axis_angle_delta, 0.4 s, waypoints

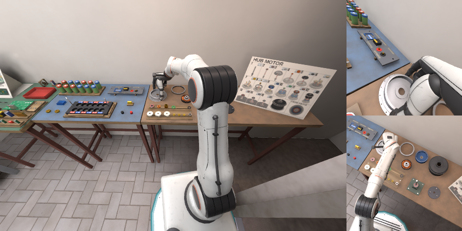R 739 156 865, -8 20 -98, 94 33 -1, 77, tips 21 -1 177, 21 133 178, 9 62 106, -14 57 94, -30 55 84. Base. Head -9 49. Camera 19 145 1415, 65 -10 -75, -15 -99 0

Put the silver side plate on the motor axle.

position: 0.0 0.0 0.0; gripper: 5.9; thumb: 0.1 3.3 0.0; index: 0.2 -3.5 0.0; middle: 0.0 -0.1 -0.5; ring: 0.0 0.0 -0.4; little: 0.1 0.0 -0.4
base: 0.0 0.0 0.0
